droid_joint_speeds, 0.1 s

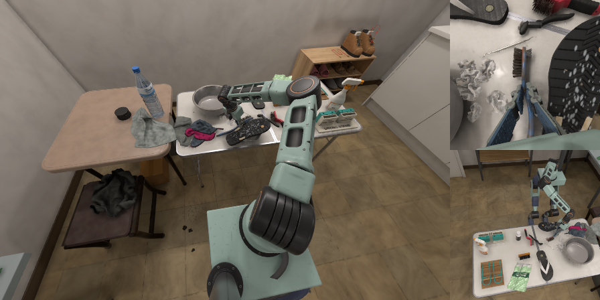R joints 35 79 62 86 82 -72 107, 636 -71 28, 17 -34 -92, -81 -59 6, 9. Torso joints 306. Base. Camera -11 124 729, 55 -9 -83, -16 -99 0

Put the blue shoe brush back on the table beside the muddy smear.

[0.00, 0.00, 0.00, 0.00, 0.00, 0.00, 0.00, 1.00, 0.000, 0.000, 0.000, 0.00]
